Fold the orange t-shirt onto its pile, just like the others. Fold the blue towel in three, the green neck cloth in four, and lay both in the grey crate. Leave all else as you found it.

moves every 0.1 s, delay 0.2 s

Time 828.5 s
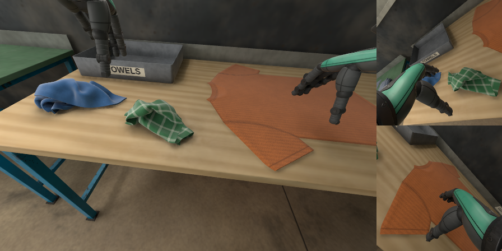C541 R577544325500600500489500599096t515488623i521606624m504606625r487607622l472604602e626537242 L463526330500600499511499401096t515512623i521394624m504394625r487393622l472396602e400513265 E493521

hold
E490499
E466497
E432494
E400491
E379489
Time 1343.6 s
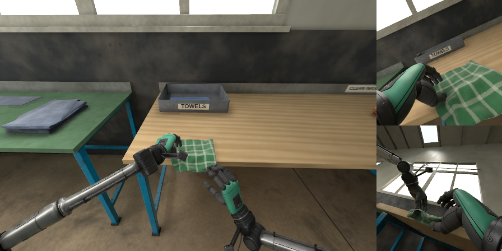C532 R520610340436505577500400507053t515513625i521581625m504581625r488581621l473583609e600584258 L490605369532584544497547412031t515476624i521430625m504430625r488431622l473428609e408580272 E500520

R514502501
R513502501 Lt498505501
R511502501
R507501501
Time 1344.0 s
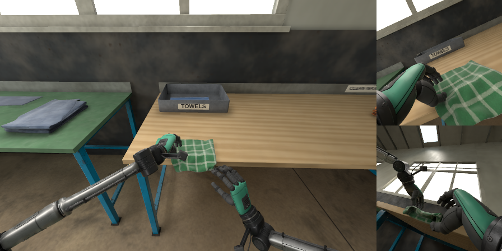C532 R526611340436506576500400508053t515513625i521581625m504581625r488581621l473583609e603582256 L490605369532584544497547412031t515476624i521430625m504430625r488431622l473428609e408580272 E500520

hold
hold
hold
R496499500t500504500i500496500m500496500r500496500l500496500 L500500500
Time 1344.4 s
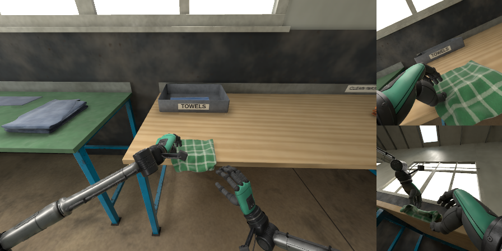C532 R530612340436506576500400508053t515513625i521581625m504581625r488581621l473583609e604582256 L490605369532584544497547412030t515476624i521430625m504430625r488431622l473428609e408580272 E500520

R492499501t500510499m500498500 L500497501
R489499501t500503500i500498500r500498500l500498500 L499495501t499505501
R488499501500501500500t500506499i500497500m500498500r500499500l500499500 L499494502
R487499501t500498500i500499500 L499493502
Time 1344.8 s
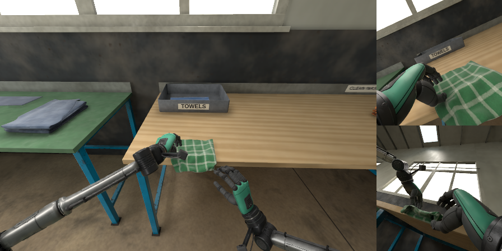C532 R527612340436506576500400508044t515519624i521577625m504578625r488578621l473579609e603582256 L490604369532584543497547412033t514479625i521430625m504430625r488431622l473428609e408579272 E500520

R486499501500501500500 L499492502t501497500
R485499502e492503506 L498494503t501495499
R484499502500501500500e491503507 L498495504
R483499503 L498496505500499501500
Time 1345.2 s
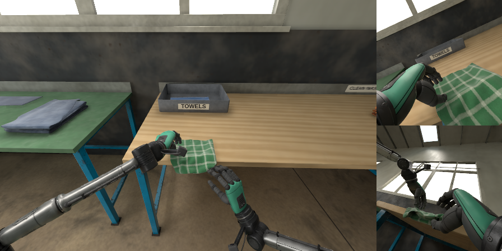C532 R521611341437506577500400508043t515518624i521576625m504576625r488577621l473579609e601584257 L490601370532584544497547412034t514479625i521430625m504430625r488431622l473428609e408578272 E500520

R483499503500501500500 L498497505499499502500
R483499503 L497497506499499503500
R482499503 L497497507499499503500
R481498504 L497497508499498503500
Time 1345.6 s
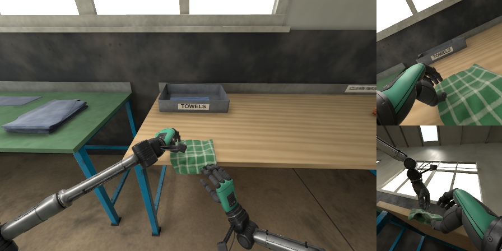C532 R514611342438506578501400508043t515518624i521576625m504576625r488577621l473579609e596586259 L489600372530585543497546411030t515476624i521430625m504430625r488431622l473428609e409577274 E500520

R482499505 L496497508499498503500
R483499506 L496498508
R483498506501500500500 L497499508499499502500
R485498507 L497499507499499503500
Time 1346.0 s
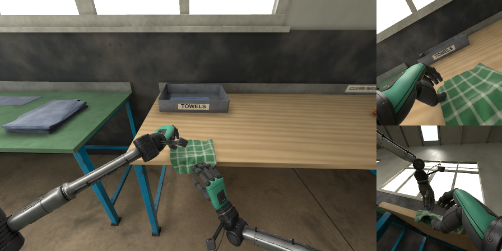C532 R506611344438506578501400508043t515518624i521576625m504576625r488577621l473579609e591588262 L487599376525587542497544410030t515476624i521430625m504430625r488431622l473428609e410575276 E500520

R487499507 L498500506500499503500
R490498508 L498502506500498503500
R492496509 L498503505499498503500
R494495509e495497508 L499503504499499503500
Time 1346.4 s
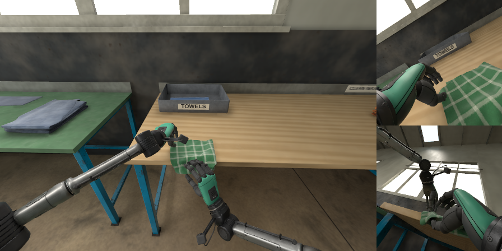C532 R500610348438505578501400507043t515518624i521576625m504576625r488577621l473579609e586590264 L486599379521588542497544410030t515476624i521430625m504430625r488431622l473428609e412574278 E500520

R495495509 L499503504500499502500
R496495509 L499503504500499502500e502497503
R497495508 L499503503
R498496505 L499501501500499501500
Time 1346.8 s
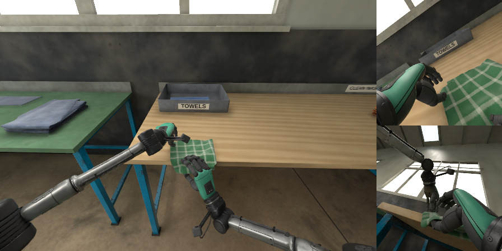C532 R498608352438505578501400507043t515518624i521576625m504576625r488577621l473579609e583589267 L485601381517589542497543410030t515476624i521430625m504430625r488431622l473428609e414574279 E500520

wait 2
L500500500
hold
R500500500
R500500502
R500499502
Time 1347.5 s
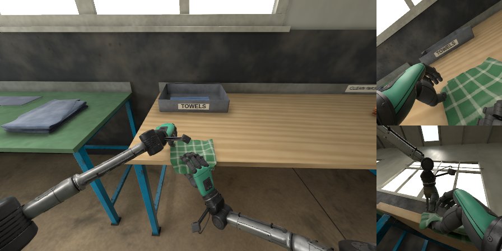C532 R497607354438505578501400507043t515518624i521576625m504576625r488577621l473579609e582589268 L484602382515590542498543410030t515476624i521430625m504430625r488431622l473428609e414573280 E500520

R500499502
R501499502
R500499502
R500499502
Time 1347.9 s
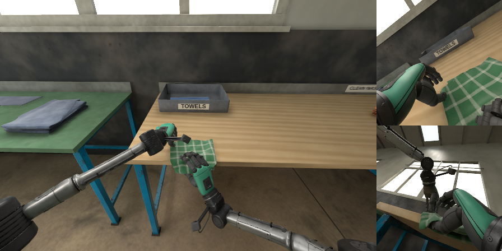C532 R497607354438505578501400507043t515518624i521576625m504576625r488577621l473579609e581589269 L484602382515590542498543410030t515476624i521430625m504430625r488431622l473428609e414573280 E500520

R500500502
R500500502
R500499502
R500499502
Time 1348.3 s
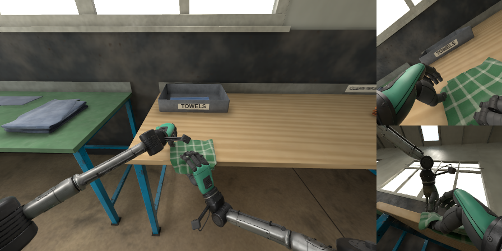C532 R497607355438505578501400507043t515518624i521576625m504576625r488577621l473579609e581588269 L484602382515590542498543410030t515476624i521430625m504430625r488431622l473428609e414573280 E500520

R501499502
R500499502
R500499502
R500499502
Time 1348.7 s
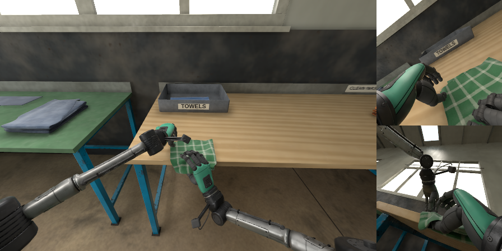C532 R497607356438505578501400507043t515518624i521576625m504576625r488577621l473579609e580588269 L484602382515590542498543410030t515476624i521430625m504430625r488431622l473428609e414573280 E500520

R500499502
R500499503
hold
R500500500
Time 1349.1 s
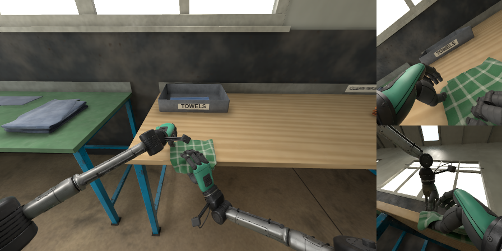C532 R497607357438505578501400507043t516518624i521576625m504576625r488577621l473579609e580588270 L484602382515590542498543410030t515476624i521430625m504430625r488431622l473428609e414573280 E500520

Rt498500500
hold
Rt498499500
hold
Rt497499500
hold
L499501500
L498502500
L497504499
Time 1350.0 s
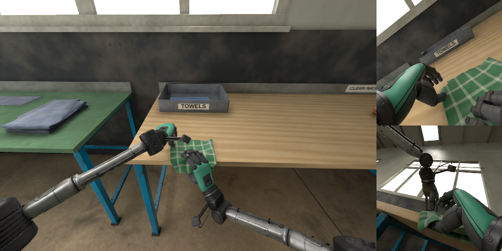C532 R497607357438505578501400507044t515517624i521576625m504576625r488577621l473579609e580588270 L484602382515590542498543410030t515476624i521430625m504430625r488431622l473428609e414573280 E500520

L497504499
L497504499
L497504499
L498503499
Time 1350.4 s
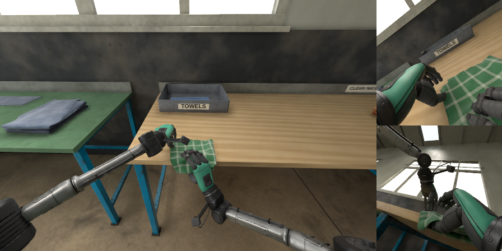C532 R497607357438505578501400507044t515517624i521576625m504576625r488577621l473579609e580588270 L483603381515590542498543410030t515476624i521430625m504430625r488431622l473428609e414574280 E500520

Rt497499500
hold
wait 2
Rt497500500 L500502500
L500503500
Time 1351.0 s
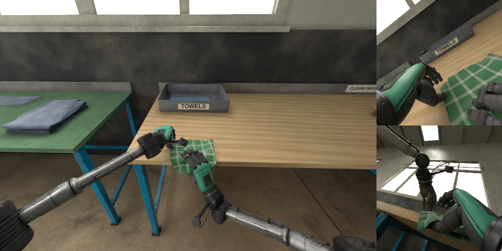C532 R497607357438505578501400507044t515517624i521576625m504576625r488577621l473579609e580588270 L482604381515590542498543410030t515476624i521430625m504430625r488431622l473428609e413574279 E500520

hold
L500501500
L500502500
Rt496499500
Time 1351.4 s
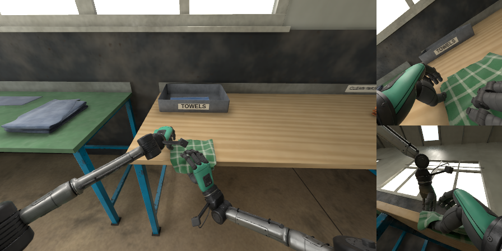C532 R497607357438505578501400507044t515517624i521576625m504576625r488577621l473579609e580588270 L482605381515590542498543410030t515476624i521430625m504430625r488431622l473428609e413574279 E500520

hold
L500502501
Rt497500500
hold
hold
Lt500502501
L500501500
Lt500503501
L500501501
hold
Lt500504500
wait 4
